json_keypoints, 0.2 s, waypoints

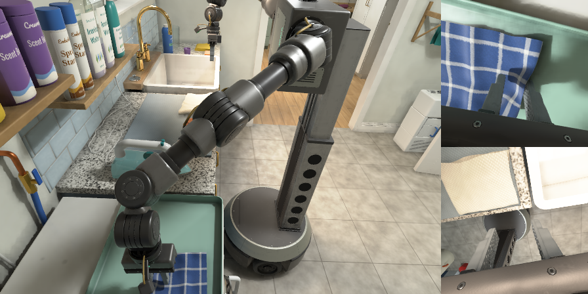R 406 -333 227, 0 17 -99, 5 -98 -17, 50. L 441 738 23, -10 0 -100, 99 5 -10, 28. Base. Camera 300 1041 681, 2 -80 -61, -100 -6 5
{"right": {"points": [406.9, -354.0, 345.7, 404.7, -298.8, 233.5, 407.9, -368.0, 221.4]}, "left": {"points": [453.3, 738.9, 142.1, 465.3, 739.7, 20.3, 417.4, 737.1, 25.1]}, "base": [0.0, 0.0, 0.000]}

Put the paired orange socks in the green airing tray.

{"right": {"points": [407.0, -354.3, 345.7, 404.8, -299.1, 233.5, 408.0, -368.3, 221.4]}, "left": {"points": [466.5, 734.0, 165.9, 479.4, 735.1, 44.2, 431.5, 732.5, 48.7]}}
